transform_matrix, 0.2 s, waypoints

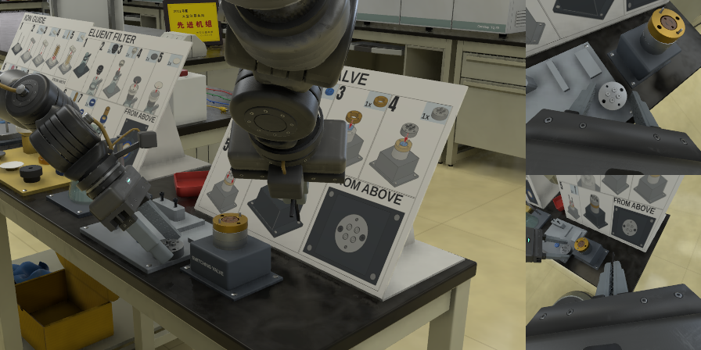R 587 -214 177, 47 53 -71, 76 -65 0, 3. L 544 45 25, 54 -37 -76, -57 -82 0, 60. Base. Camera 194 -764 423, 51 80 -32, 84 -54 0
right matrix: 0.459 0.757 0.465 0.587 0.536 -0.654 0.534 -0.214 0.708 0.004 -0.706 0.177; gripper: 0.003
left matrix: 0.621 -0.572 0.536 0.544 -0.432 -0.820 -0.375 0.045 0.654 0.001 -0.756 0.025; gripper: 0.060
base: 0.000 0.000 0.000

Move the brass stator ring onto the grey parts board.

right matrix: 0.459 0.757 0.466 0.587 0.536 -0.654 0.534 -0.214 0.709 0.004 -0.706 0.178; gripper: 0.000
left matrix: 0.620 -0.571 0.538 0.545 -0.430 -0.821 -0.375 0.042 0.656 0.001 -0.754 0.053
